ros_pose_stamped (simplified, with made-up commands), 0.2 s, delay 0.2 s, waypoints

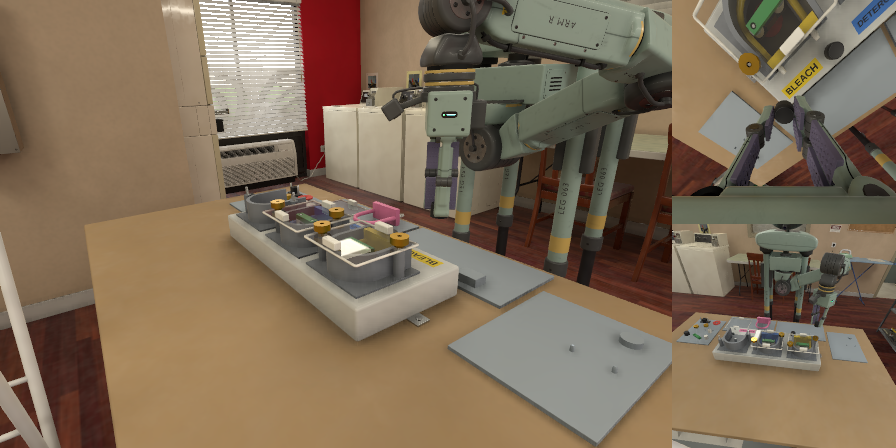R 641 177 150, 1 0 -100, -75 -66 -1, 24. Base. Camera 1073 501 309, -56 -75 -34, -79 61 -3
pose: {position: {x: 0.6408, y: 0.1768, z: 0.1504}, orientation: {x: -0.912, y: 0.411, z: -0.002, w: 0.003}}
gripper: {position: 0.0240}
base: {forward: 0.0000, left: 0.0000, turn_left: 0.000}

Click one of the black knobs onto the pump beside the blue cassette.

pose: {position: {x: 0.6339, y: 0.0791, z: 0.1521}, orientation: {x: -0.959, y: 0.284, z: -0.004, w: 0.002}}
gripper: {position: 0.0161}
base: {forward: -0.0003, left: 0.0003, turn_left: 0.000}
